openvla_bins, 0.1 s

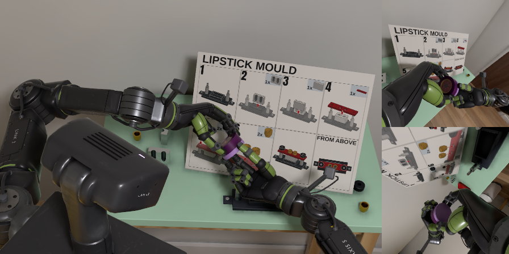R 96 53 1303, -69 -72 -11, -38 22 90, 50, tips 16 14 124, 24 79 125, 5 79 125, -10 43 56, -22 42 51. L 78 32 1298, 69 71 15, -41 55 -73, 50, tips 16 -14 124, 24 -79 125, 5 -79 125, -10 -40 62, -21 -40 56. Base. Camera 1152, 2 -71 -70

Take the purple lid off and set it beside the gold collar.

128 128 128 128 128 128 92 128 128 128 128 128 128 128 128 128 128 128 128 128 128 128 128 128 128 128 128 128 92 128 128 128 128 128 128 128 128 128 128 128 127 128 128 128 128 128 128
